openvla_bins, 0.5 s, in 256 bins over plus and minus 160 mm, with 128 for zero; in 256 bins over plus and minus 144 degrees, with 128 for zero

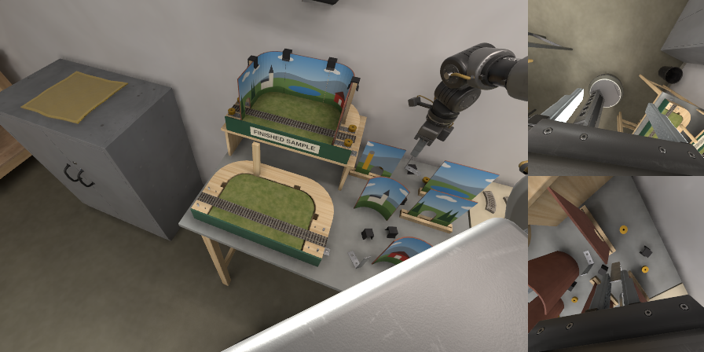R 487 -82 807, 0 62 79, 69 -57 45, 19. L -478 146 227, 0 61 79, 21 -77 60, 110. Base. Head -23 52. Camera 767, 0 -62 -79

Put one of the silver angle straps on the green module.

64 115 55 128 140 143 1 128 128 128 128 128 128 255 128 128 128 128 128
